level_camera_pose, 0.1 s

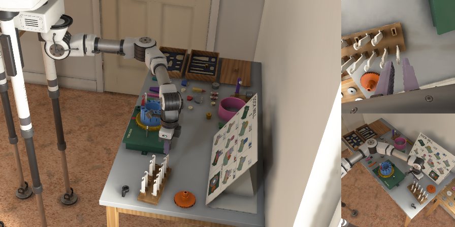R 48 1142 1316, 0 100 0, 27 1 96, 16. Base. Camera 1272, 3 59 80, 100 -5 0
R512785579500600500527501596016 B500500500

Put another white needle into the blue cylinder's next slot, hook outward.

R512790579
